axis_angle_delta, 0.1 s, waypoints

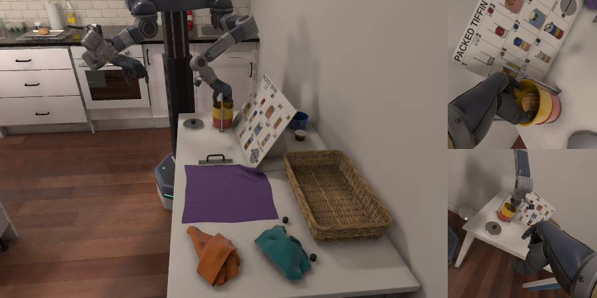R 399 -342 1100, 8 19 -98, 42 89 21, 38, tips 15 10 124, 15 84 126, 6 44 74, -10 40 66, -21 39 59. L 490 28 949, -13 12 -98, -68 -73 0, 33, tips 15 -13 125, 15 -80 125, 7 -44 74, -10 -41 65, -22 -40 59. Base. Camera 1719 -556 1604, -75 36 -55, 43 90 0

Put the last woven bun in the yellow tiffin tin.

right position: 0.0 0.1 0.0; gripper: 3.9; thumb: 0.0 0.0 0.1; index: 0.0 0.0 0.0; middle: 0.0 0.0 0.0; ring: 0.0 0.0 -0.1; little: 0.0 0.0 0.0
left position: 0.0 0.0 0.4; rotation: -0.03 -0.84 0.55 0.4; gripper: 3.3; thumb: 0.0 0.0 0.0; index: 0.0 -0.2 0.0; middle: 0.0 0.0 -0.1; ring: 0.0 0.0 0.0; little: 0.0 0.0 -0.1
base: 0.0 0.0 0.0
